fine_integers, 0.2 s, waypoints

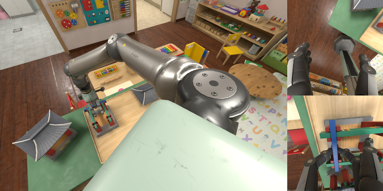R 615 -236 131, -5 2 -100, -91 41 5, 5, tips 0 -13 144, 23 83 143, 0 10 146, -23 77 145. L 404 270 443, 0 0 -100, 0 -100 0, 126, tips 0 76 145, 23 -74 147, 0 -74 147, -23 -74 147. Base. Head -55 53. Camera 98 -60 833, 34 -49 -80, -82 -57 0
61513,-23618,13124,16916,-26143,-696,518,0,-1258,14360,2303,8345,14343,0,1030,14575,-2303,7736,14464,40430,26952,44258,31407,-14,-10,12610,0,7572,14487,2303,-7406,14655,0,-7406,14654,-2303,-7406,14655,0,0,0,-9596,9309

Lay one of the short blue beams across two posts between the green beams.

61480,-23630,12722,16928,-26142,-688,0,0,885,13248,2303,8817,14024,0,-2469,12376,-2303,7824,14446,40425,26957,44256,31420,-13,-13,12610,0,7572,14487,2303,-7406,14655,0,-7406,14655,-2303,-7406,14655,-2,2,-2,-9594,9309
